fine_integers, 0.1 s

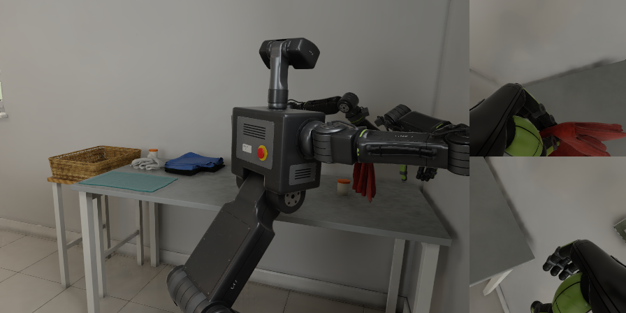R 380 -271 1033, 2 4 -100, 97 -26 1, 47, tips 15 16 124, 21 78 126, 4 78 125, -12 78 122, -27 80 109. L 492 -22 1057, 0 0 -100, -92 39 0, 2, tips 14 -29 123, 21 -46 124, 4 -46 125, -12 -47 121, -28 -88 110. Base. Camera -682 -867 1314, 52 83 -21, 85 -53 2
38039,-27083,103327,-24749,-19000,-733,4719,1513,1570,12426,2117,7765,12554,409,7812,12512,-1247,7797,12176,-2743,8043,10941,49159,-2217,105695,-17350,26159,-32,226,1410,-2914,12340,2132,-4632,12429,374,-4649,12513,-1200,-4664,12148,-2772,-8762,10973,0,0,0

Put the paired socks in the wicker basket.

38030,-27063,103359,-24752,-19002,-738,4765,1502,1581,12427,2120,7760,12557,404,7813,12457,-1209,7819,12174,-2735,8049,10938,48228,-1229,107091,-19024,24968,-8,0,1948,-6723,10531,1836,-2564,11266,547,-3488,11827,-1206,-4682,12157,-2756,-8872,10970,3,17,2
